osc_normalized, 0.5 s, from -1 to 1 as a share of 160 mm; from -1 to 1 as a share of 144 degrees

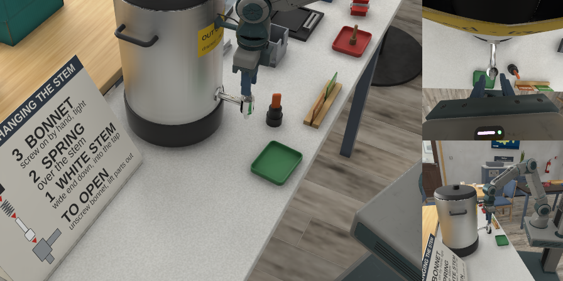R 504 224 187, 1 -1 -100, 47 -88 1, 32. Camera -207 962 1105, 51 -45 -73, -66 -76 1

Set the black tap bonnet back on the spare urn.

[0.000, -0.363, 0.134, -0.001, 0.003, 0.138, 0.05]
